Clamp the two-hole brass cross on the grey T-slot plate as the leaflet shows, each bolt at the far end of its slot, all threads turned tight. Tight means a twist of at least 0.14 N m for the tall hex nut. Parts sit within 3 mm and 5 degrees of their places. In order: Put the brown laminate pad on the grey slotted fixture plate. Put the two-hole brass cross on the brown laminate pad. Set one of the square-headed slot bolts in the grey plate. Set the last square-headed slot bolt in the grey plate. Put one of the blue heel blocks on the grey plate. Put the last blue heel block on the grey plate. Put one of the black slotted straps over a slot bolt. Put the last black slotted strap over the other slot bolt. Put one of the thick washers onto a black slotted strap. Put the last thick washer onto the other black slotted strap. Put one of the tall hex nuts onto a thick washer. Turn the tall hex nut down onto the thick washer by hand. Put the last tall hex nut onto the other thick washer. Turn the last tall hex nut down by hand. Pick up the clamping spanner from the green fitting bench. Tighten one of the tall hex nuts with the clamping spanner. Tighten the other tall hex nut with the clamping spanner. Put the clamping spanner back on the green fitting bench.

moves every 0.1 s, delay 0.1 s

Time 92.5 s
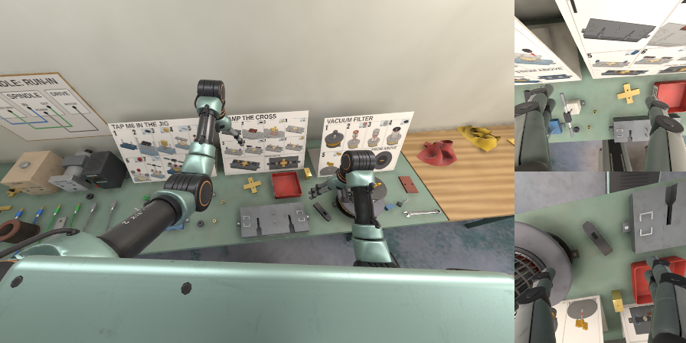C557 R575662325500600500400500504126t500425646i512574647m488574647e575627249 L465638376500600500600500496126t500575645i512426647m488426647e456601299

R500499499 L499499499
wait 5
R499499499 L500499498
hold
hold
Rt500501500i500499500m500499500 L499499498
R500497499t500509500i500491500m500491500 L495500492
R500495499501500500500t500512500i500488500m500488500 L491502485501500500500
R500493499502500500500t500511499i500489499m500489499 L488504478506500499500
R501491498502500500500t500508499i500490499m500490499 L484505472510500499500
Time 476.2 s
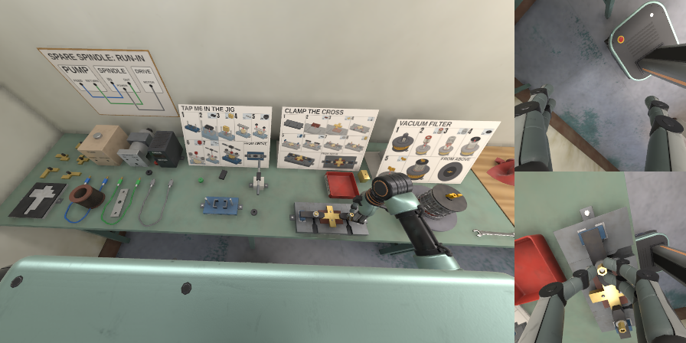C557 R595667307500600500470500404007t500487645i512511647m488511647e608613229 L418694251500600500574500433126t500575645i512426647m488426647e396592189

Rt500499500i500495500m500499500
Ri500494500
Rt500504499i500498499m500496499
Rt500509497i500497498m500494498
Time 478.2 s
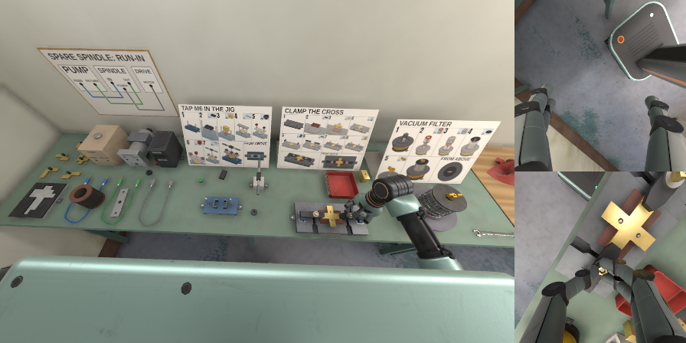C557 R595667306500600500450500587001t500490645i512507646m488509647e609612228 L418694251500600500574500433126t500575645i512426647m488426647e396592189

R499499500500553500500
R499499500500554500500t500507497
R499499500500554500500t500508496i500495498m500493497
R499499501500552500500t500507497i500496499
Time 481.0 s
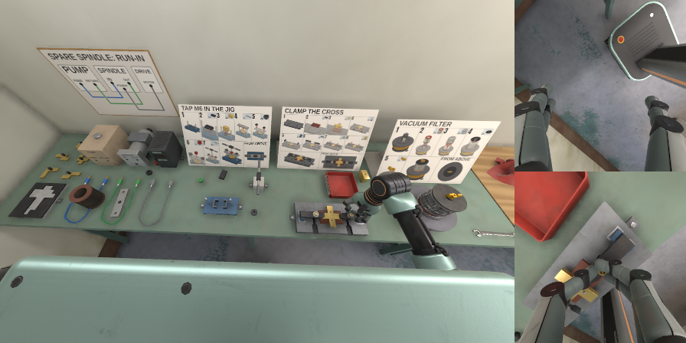C557 R595667307500600500569500427002t500487645i512501643m488513648e606614229 L418694251500600500574500433126t500575645i512426647m488426647e396592188

Rt500491500i500519503m500510499
Ri500523504m500507499
Ri500514502m500503499
Ri500504501
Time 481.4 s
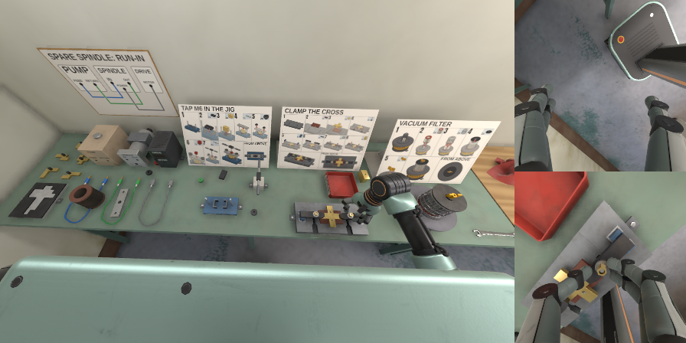C557 R595667307500600499568499427025t500479645i512521646m488521647e606614229 L418694251500600500574500433126t500575645i512426647m488426647e396592189

Ri500499500
Ri500498500
R500497500
R500492500i500499500
R500489500
R500488500
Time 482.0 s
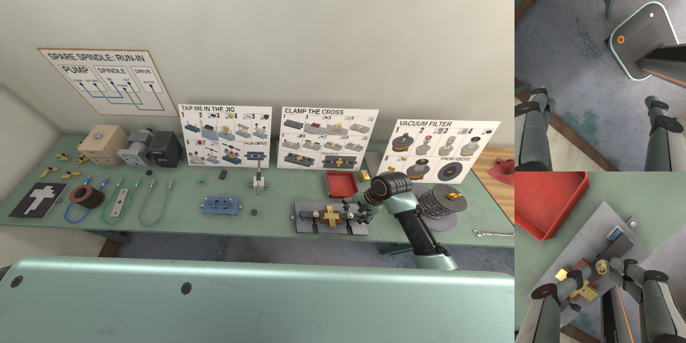C557 R595666307500600499569500427026t500478645i512521646m488521647e607613230 L418694251500600500574500433126t500575645i512426647m488426647e396592189

R500490499
hold
hold
hold
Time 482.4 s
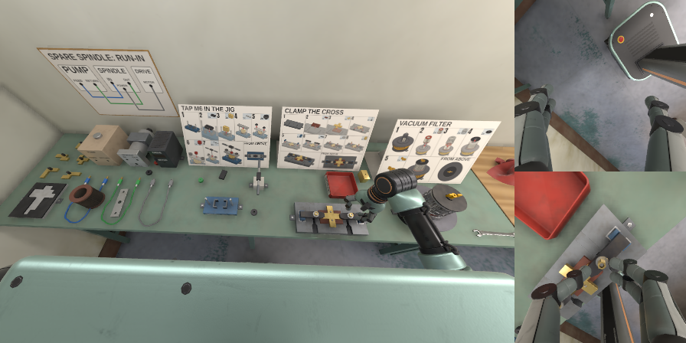C557 R595662307500600500568500427026t500478645i512521646m488521647e610611230 L418694251500600500574500433126t500575645i512426647m488426647e396592189

Rt500498501i500502501m500502501
Rt500486504i500513504m500513504
Rt500467505i500527504m500527504
Rt500458501i500543500m500543500
Rt500462495i500540496m500540496
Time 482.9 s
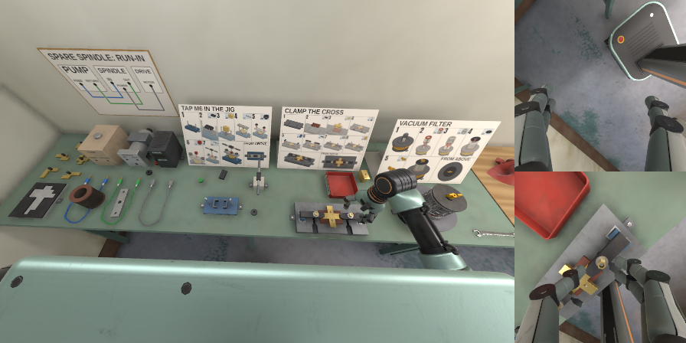C557 R595662307500600499568500427054t500463650i512534650m488534650e610611230 L418694251500600500574500433126t500575645i512426647m488426647e396592189

Rt500478495
Rt500489497
hold
hold
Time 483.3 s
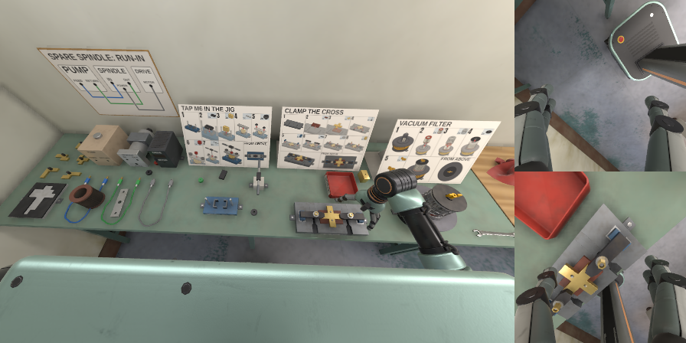C557 R595662307500600499568500427126t500426646i512573647m488573647e610611230 L418694251500600500574500433126t500575645i512426647m488426647e396592189

R500497501500496500500t500508500i500492500m500493500
R501494502500492500500t500512500i500488500m500488500
R501491504500486500500t500510499i500489500m500489500
R501488506500480500500t500508499i500489500m500489500
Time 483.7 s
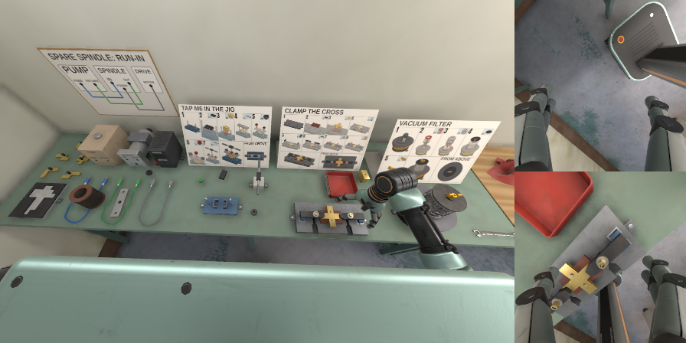C557 R595661308500600499573500431116t500433646i512566647m488566647e610611231 L418694251500600500574500433126t500575645i512426647m488426647e396592189

R502486507500475500500t500507500i500489500m500489500
R503484507500471500500t500506500i500489500m500489500
R503482508500469500500t500506500i500489500m500489500
R503482508500469500500t500507499i500489495m500489496
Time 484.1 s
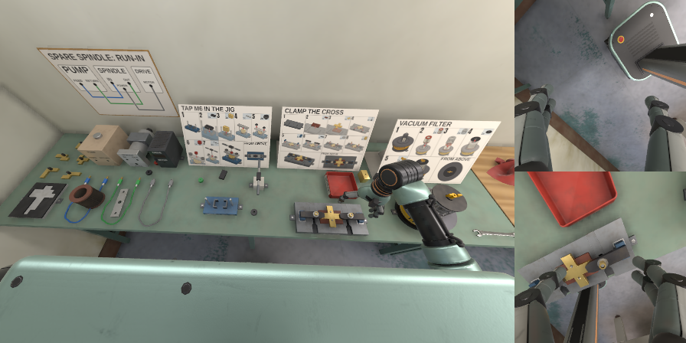C557 R596655311500600500593500462093t500442646i512552647m488552647e612610234 L418694251500600500574500433126t500575645i512426647m488426647e396592188

R502482508500469500500t500508499i500489491m500489492
R502483507500469500500t500508500i500487485m500487485
R502482508500468500500t500509496i500488488m500488487
R503483508500470500500t500509493i500489493m500489492
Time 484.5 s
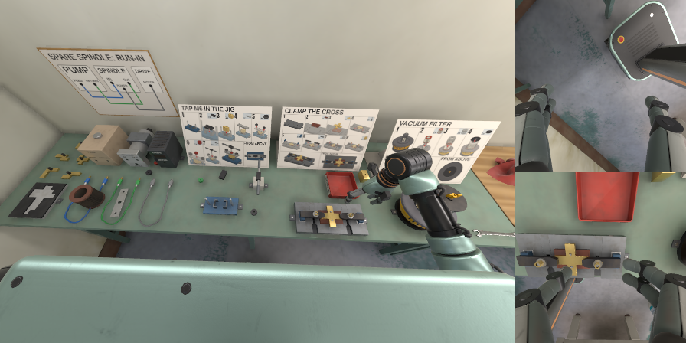C557 R597648314500600500600500509068t500451645i512536638m488536638e614608239 L418694251500600500574500433126t500575645i512426647m488426647e396592188

R503483507500469500500t500509490i500490498m500490498
R502483507501469500500t500512488i500494500m500495500
R503482507503469500500t500511491i500495500m500495500
R503482507504470501500t500508495i500497500m500496500
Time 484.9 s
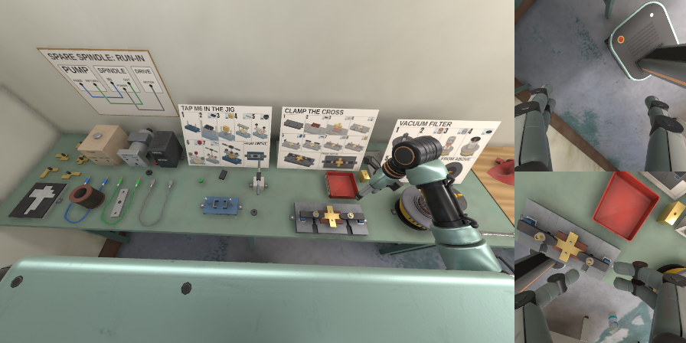C557 R598640318500600500584499554042t500465635i512524631m488524631e615606244 L418694251500600500574500433126t500575645i512426647m488426647e396592188

R502482507505469500500t500506499
R502483507506469499500t500505500
R503484507506471499500t500504500
R502484506506472499500t500505499i500498499m500498499
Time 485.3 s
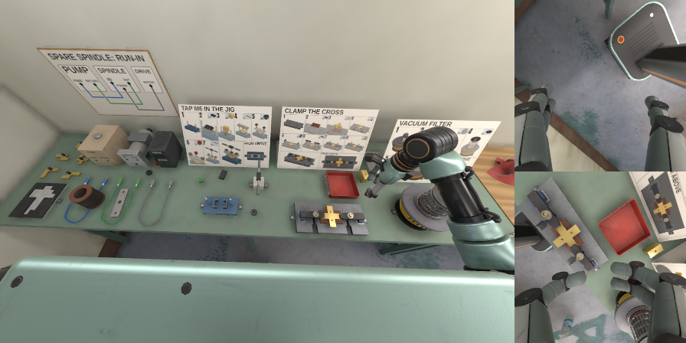C557 R599633321499600508551494586029t500474630i512521631m488521631e621599245 L418694251500600500574500433126t500575645i512426647m488426647e396592188

R502485505505475498500t500503500i500499500m500500499
R502489504504480498500t500501499i500498499m500499499
R501492504503486499500t500501500i500501500m500501500
R500495502502492499500t500500501
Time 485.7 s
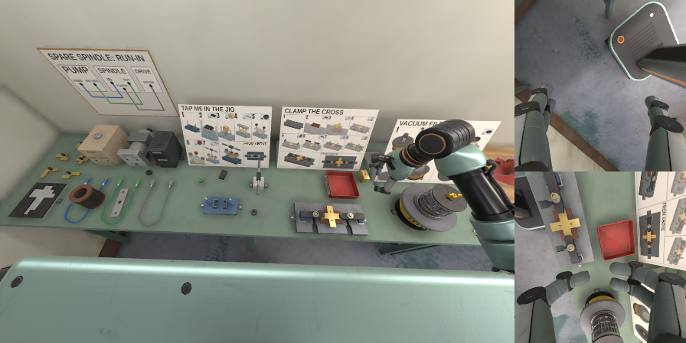C557 R600627324497599515515486598024t500478629i512520630m488520630e627592244 L418694251500600500574500433126t500575645i512426647m488426647e396592189

Rt500500501
R500498499500499500500
hold
hold
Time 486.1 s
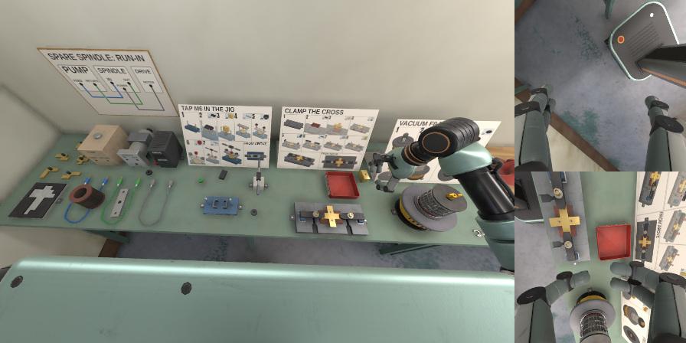C557 R600625325497599516507484599025t500478630i512521630m488520630e628590244 L418694251500600500574500433126t500575645i512426647m488426647e396592188

hold
R499500500 B500498500
B500493500
B500486500
B500478500
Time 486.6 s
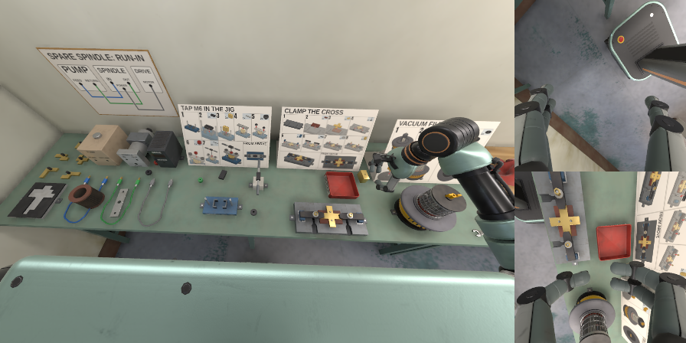C557 R601625325497599516507484599025t500478630i512521630m488520630e629590244 L418694251500600500574500433126t500575645i512426647m488426647e397592188

B500471500
B500464500
B499458500
B499452500
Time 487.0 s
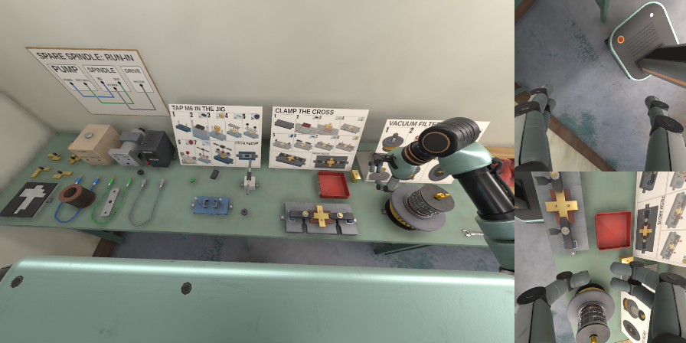C557 R601625325497599516507484599025t500478630i512521630m488520630e628590244 L418694251500600500574500433126t500575645i512426647m488426647e397592188

B500447500
B500442500
B500437500
B499434499
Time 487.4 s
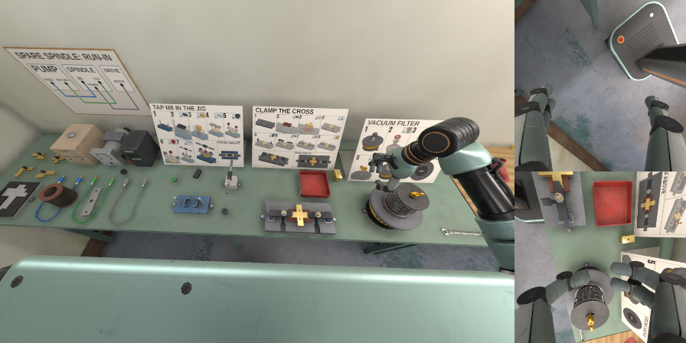C557 R601625325497599516507484598025t500478630i512521630m488520630e629590244 L418694251500600500574500433126t500575645i512426647m488426647e397592189

B499432499
B500430500
B500429500
B499430500
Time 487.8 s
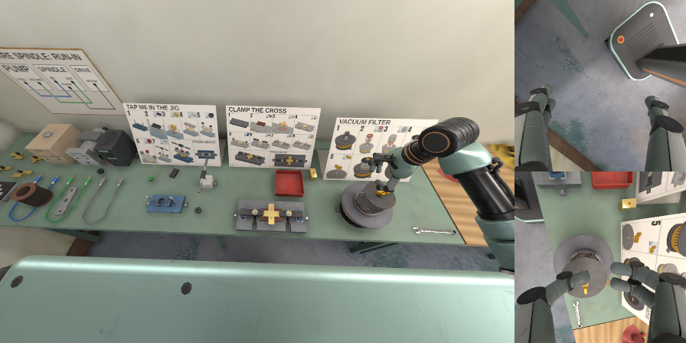C557 R601625325497599516507484598025t500478630i512521630m488520630e628590244 L418694251500600500574500433126t500575645i512426647m488426647e396592189

B500431500
B500433500
B500433500
B499437500
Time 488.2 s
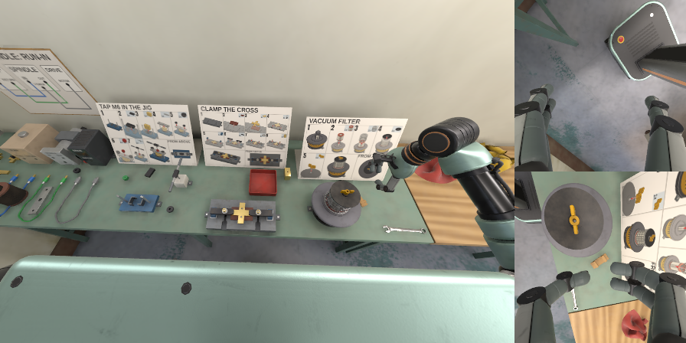C557 R600625325497599516507484599025t500478630i512521630m488520630e627590244 L417694251500600500574500433126t500575645i512426647m488426647e396592188

B499441500
B500446500
B500450500
B500456499
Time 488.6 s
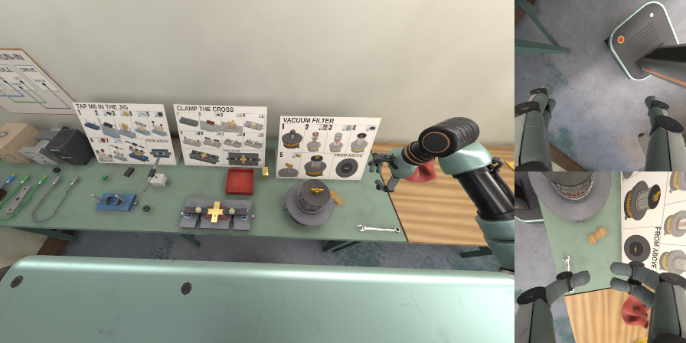C557 R600626325497599516507484598025t500478630i512521630m488520630e627590244 L417694251500600500574500433126t500575645i512426647m488426647e395592189

B500463499
B500469500
B499476500
B499484500
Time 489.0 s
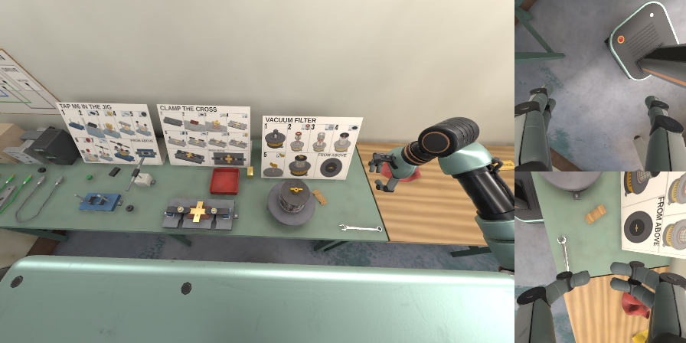C557 R600626325497599516507484599025t500478630i512521630m488520630e627591244 L417694251500600500574500433126t500575645i512426647m488426647e395592188

B500491500
hold
hold
hold
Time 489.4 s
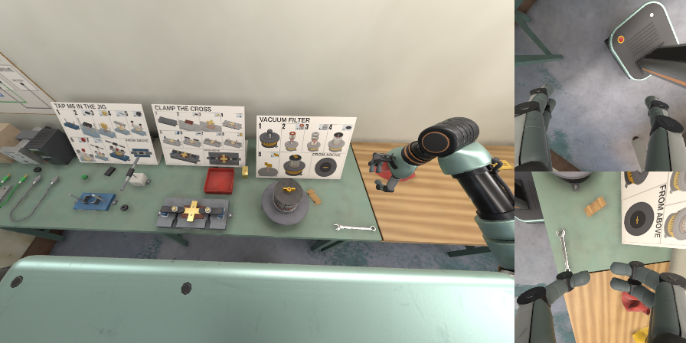C557 R600626325497599516507484598025t500478630i512521630m488520630e627591244 L417694251500600500574500433126t500575645i512426647m488426647e395592189

hold
hold
R501506496
R500514492499500500500
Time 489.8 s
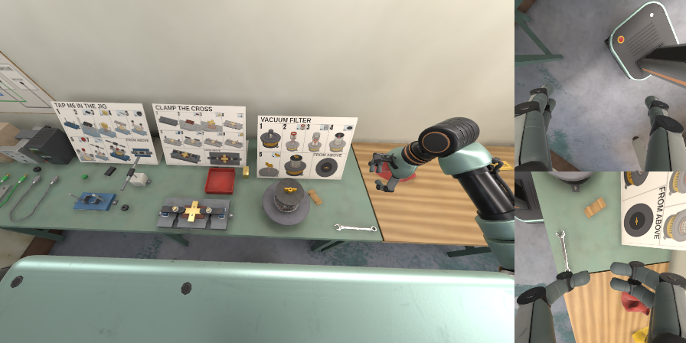C557 R600625325497599516507484599025t500478630i512521630m488520630e628590244 L418694251500600500574500433126t500575645i512426647m488426647e396592188

R499524488498500500500
R499533483497500499500
R499542479496500499500
R499550476496500499500
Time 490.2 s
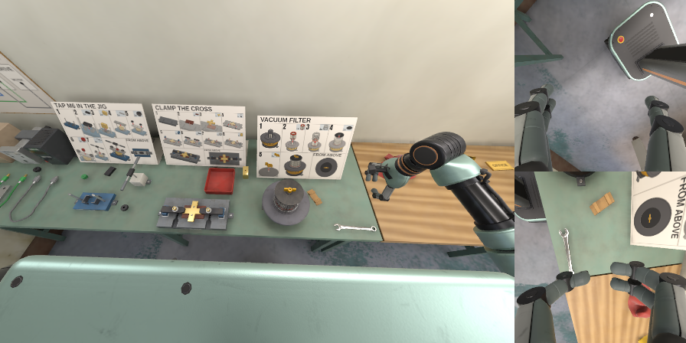C557 R601636320498599513507487599025t500478630i512521630m488520630e628591239 L418694251500600500574500433126t500575645i512426647m488426647e396592188

R499553474496501499500
R500552474495501499500
R500551475495500499500
R499546478496500499500
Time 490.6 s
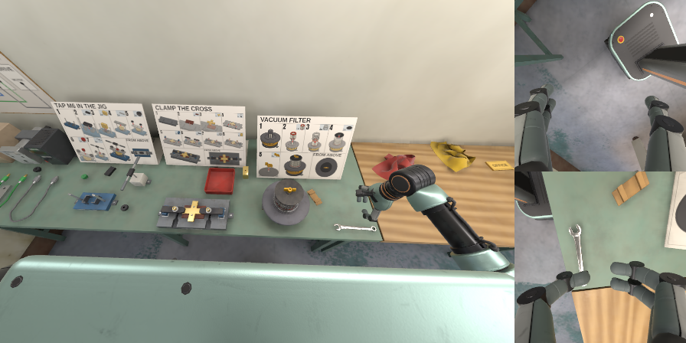C557 R600659309499600506508494600025t500478630i512521630m488520630e620601229 L417694251500600500574500433126t500575645i512426647m488426647e396592189

R499538482
R499529486498500500500
R500520490498500500500
R500514494
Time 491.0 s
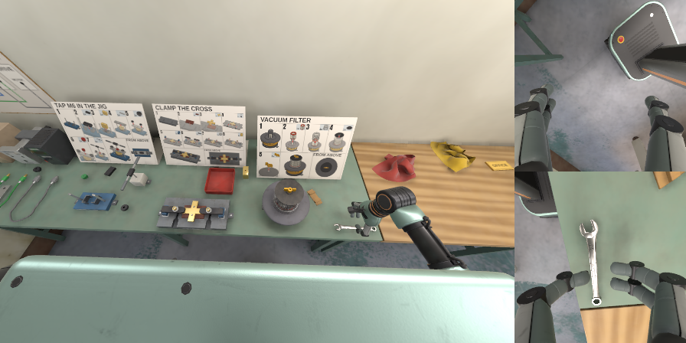C557 R600676301499600501508499600025t500478630i512521630m488520630e612609222 L418694251500600500574500433126t500575645i512426647m488426647e396592189

R500510498
R499509499
hold
hold
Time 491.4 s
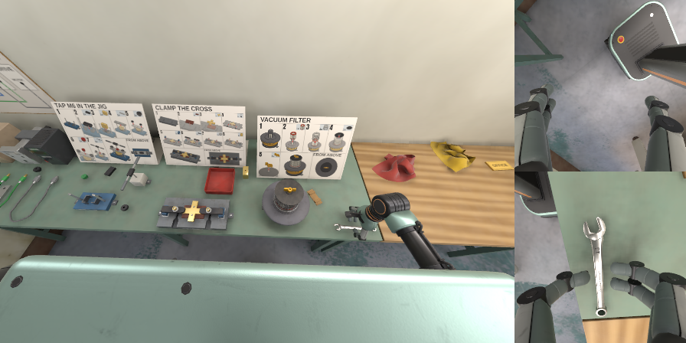C557 R600682299499600500508500600025t500478630i512521630m488520630e608611221 L418694251500600500574500433126t500575645i512426647m488426647e396592189

hold
R499500500500500499500
R498500500
hold
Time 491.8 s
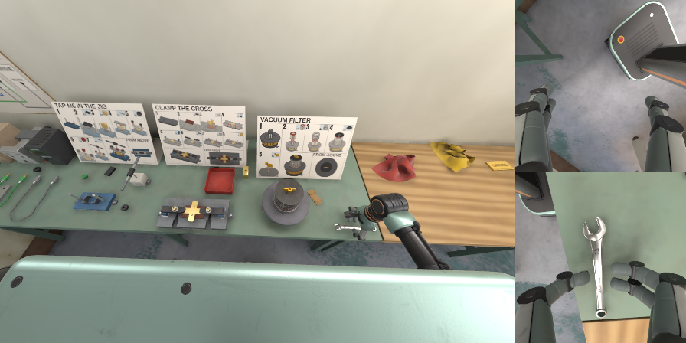C557 R600682299500600500508500600025t500478630i512521630m488520630e607612221 L418694251500600500574500433126t500575645i512426647m488426647e396592189

R499499499
R500500499
R500502500
R500504500
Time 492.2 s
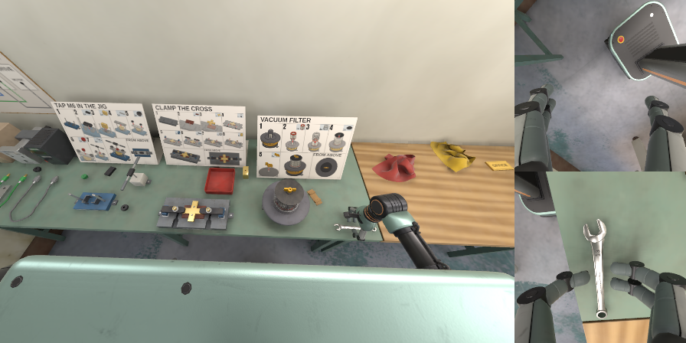C557 R600683299500600500508500600025t500478630i512521630m488520630e607612221 L418694251500600500574500433126t500575645i512426647m488426647e396592189

R500504500
R500504500
R500504500
R499504500
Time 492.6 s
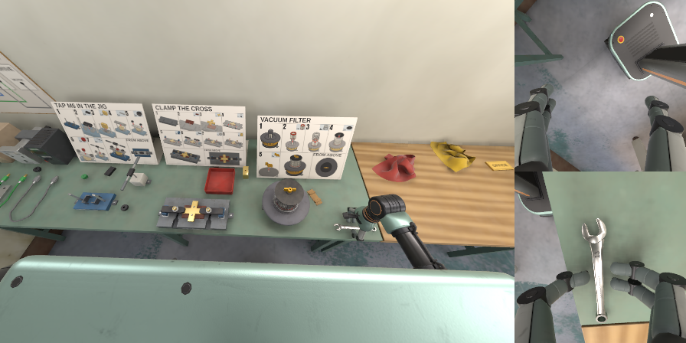C557 R600685299500600500508500600025t500478630i512521630m488520630e605613221 L418694251500600500574500433126t500575645i512426647m488426647e396592189

R499504500
R500503499
R501503499
R500503499
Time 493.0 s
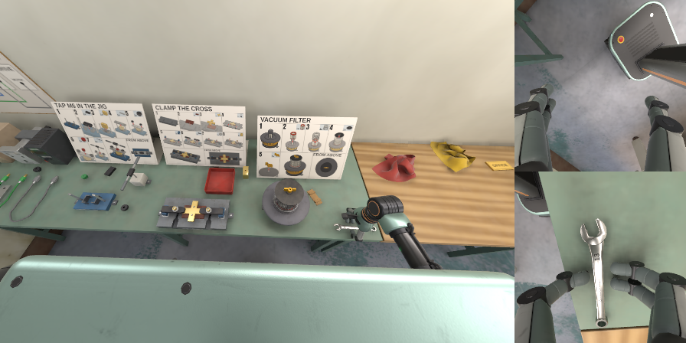C557 R599686299500600500508500600025t500478630i512521630m488520630e604614221 L418694251500600500574500433126t500575645i512426647m488426647e396592189

R500503500
R500499500
hold
R500500500
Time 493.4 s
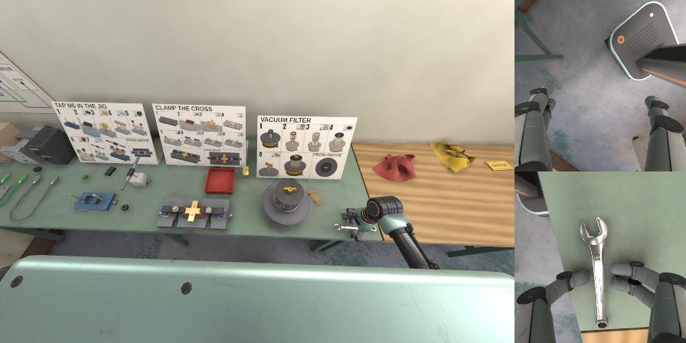C557 R600687299500600500508500600025t500478630i512521630m488520630e604614221 L418694251500600500574500433126t500575645i512426647m488426647e396592189

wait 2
Rt500500499
Rt500502499i500499500m500499500
Rt500505500i500495501m500496501
Ri500495500
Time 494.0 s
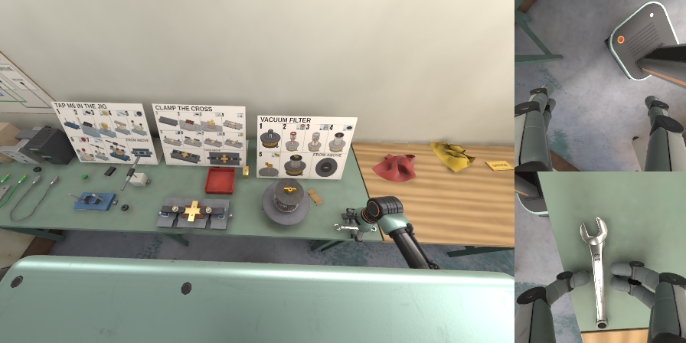C557 R600687299500600500508500600024t500479629i512520630m488520630e604614221 L418694251500600500574500433126t500575645i512426647m488426647e396592189

R499499500t500504500i500495500m500495500
Rt500503500i500495500m500495500
Ri500495500m500495500
Rt500503500i500495500m500495500
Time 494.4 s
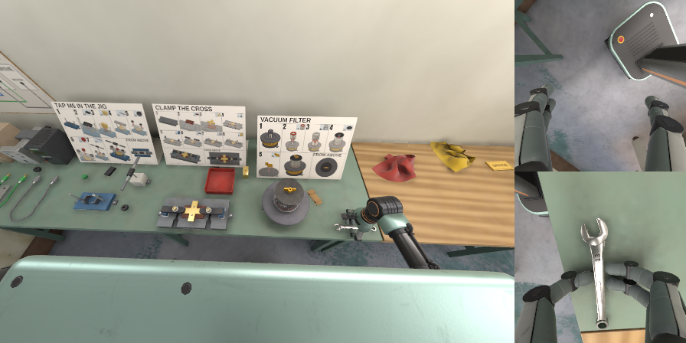C557 R599687299500600500508500600013t500484630i512514631m488514631e604614221 L418694251500600500574500433126t500575645i512426647m488426647e396592189

Rt500504500i500495500m500495500
R500501500t500499500i500500499m500497500
Rt500502498i500497498m500498498
R500502500
R500502499t500504498m500497498
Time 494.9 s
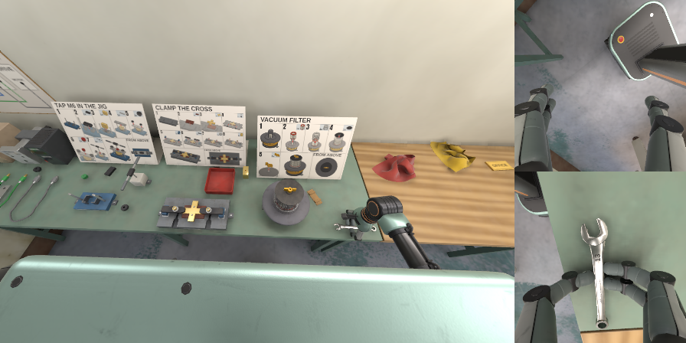C557 R599687299500600500508500600009t500485630i512512630m488511631e604615221 L418694251500600500574500433126t500575645i512426647m488426647e396592189

R500502499
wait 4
R500503499
hold
R500502499499500500500
hold
hold
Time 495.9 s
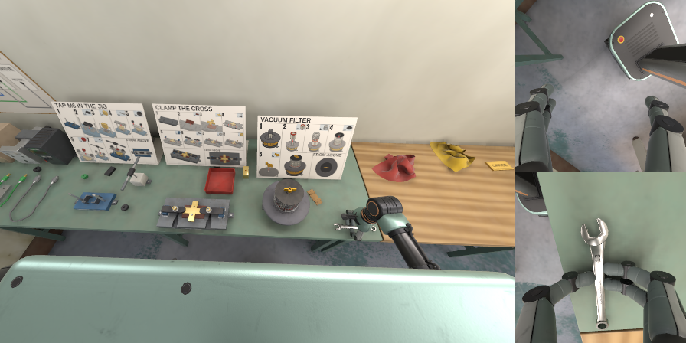C557 R600687299500600500508500600009t500485629i512511630m488511630e604615222 L418694251500600500574500433126t500575645i512426647m488426647e396592189

hold
hold
R500498500
R500497500
R500496500
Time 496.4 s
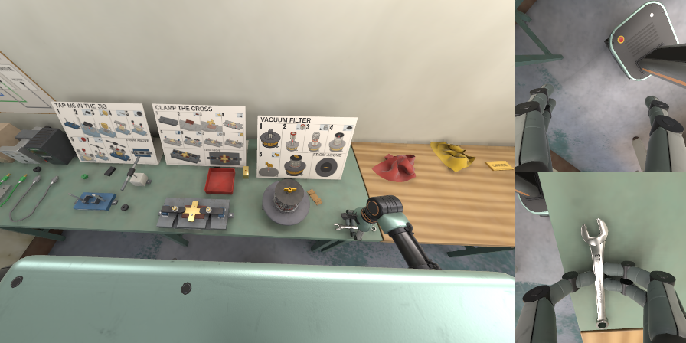C557 R599687299500600500508500600008t500485629i512511630m488511630e604615222 L418694251500600500574500433126t500575645i512426647m488426647e396592189

R500493499
R500487500
R499483502500499500500
R496481505500493500500t500504498i500496498
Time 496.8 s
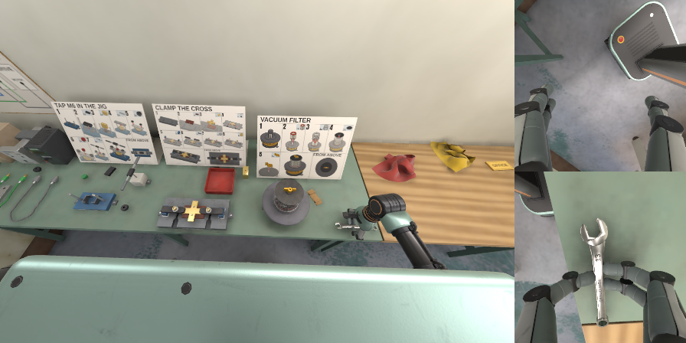C557 R599683299500600500508500600008t500486629i512511630m488511630e606613221 L418694251500600500574500433126t500575645i512426647m488426647e396592189

R493479508500485500500
R490472513500477500500t500505497i500495498m500495498
R486465518500472500500
R484461520500470500500t500506497i500494498
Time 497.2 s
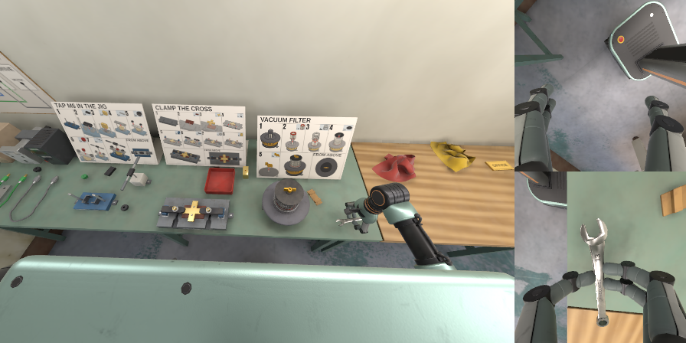C557 R596672304500600500481500598008t500486629i512511630m488511631e607613225 L418694251500600500574500433126t500575645i512426647m488426647e396592189

R484459520500468500500t500507496i500494497m500494497
R484460519501468500500
R485461519503468500500
R486463517509471500500t500508495i500493496m500493496
